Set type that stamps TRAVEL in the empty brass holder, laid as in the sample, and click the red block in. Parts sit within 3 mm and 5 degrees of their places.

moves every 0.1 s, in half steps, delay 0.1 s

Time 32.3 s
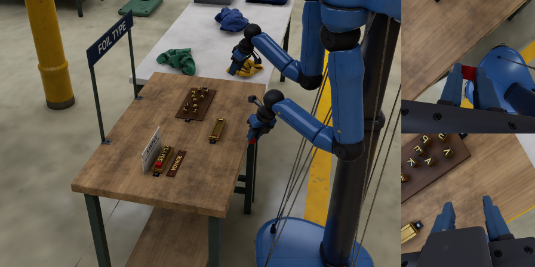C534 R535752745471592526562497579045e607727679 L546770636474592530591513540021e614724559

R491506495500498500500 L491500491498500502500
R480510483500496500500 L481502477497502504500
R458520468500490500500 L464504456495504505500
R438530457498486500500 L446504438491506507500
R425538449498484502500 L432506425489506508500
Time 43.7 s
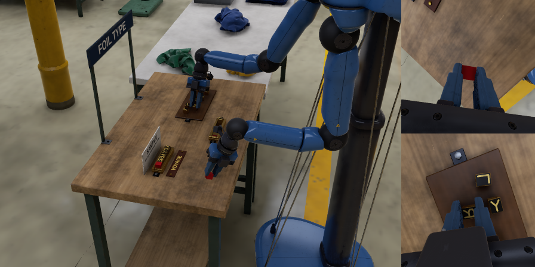C534 R488785721483592464410500543021e568719703 L504774587461591513591536520021e606727577

hold
R500490500
R502480500
R505468497
R510460489500498500500
R523460469500496500500
R536468449500492500500
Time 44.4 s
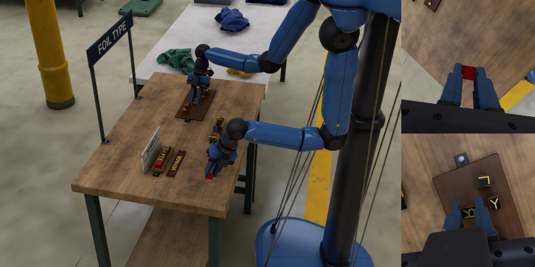C534 R490778719483592464409500542021e571721701 L504774587461591512591536520021e606727577

R549482430500490500500
R558494420498488500500
R562498418498488500500
R560500418498488500500
R556504423498488500500
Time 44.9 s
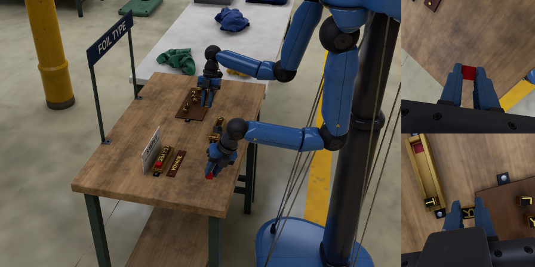C534 R505774699487592463406500533021e588727690 L504774587461591513591536520021e606727577

R550508433500490500500
R535514453500492500500
R520520471
R508520487
R503516496
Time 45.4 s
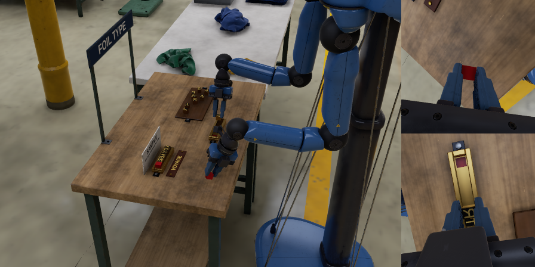C534 R515778685489592461403500526021e598728686 L504774587461591513591536520021e606727577

hold
hold
hold
R501506504
R501512506
